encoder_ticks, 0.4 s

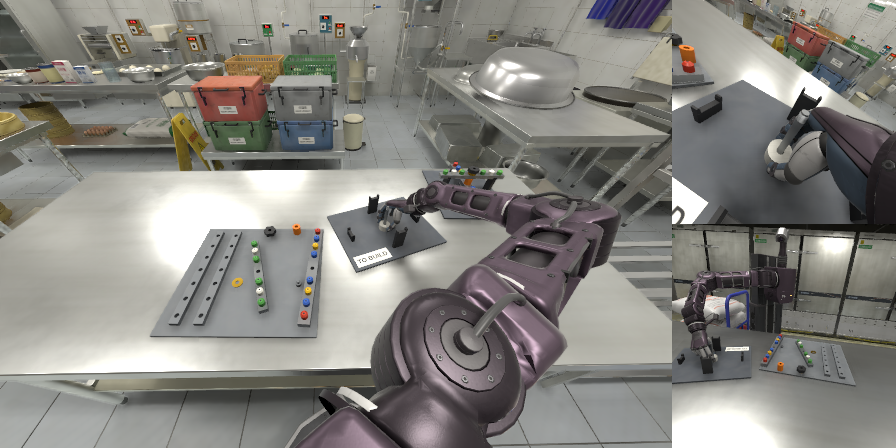R joints 96 113 -119 86 120 -30 -15, 294 -574 28, 16 29 -94, 89 -45 2, 27, tips 13 20 104, 21 60 105, 5 60 105, -9 36 47, -19 35 43. Torso joints 610. Base. Head -52 44. Camera 100 -69 535, 44 -56 -70, -79 -61 0
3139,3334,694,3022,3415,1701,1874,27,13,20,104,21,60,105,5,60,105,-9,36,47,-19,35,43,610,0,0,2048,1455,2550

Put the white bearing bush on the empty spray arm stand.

3139,3335,695,3023,3415,1701,1874,40,13,12,105,21,67,105,5,67,105,-9,35,48,-18,35,44,610,0,0,2048,1456,2550
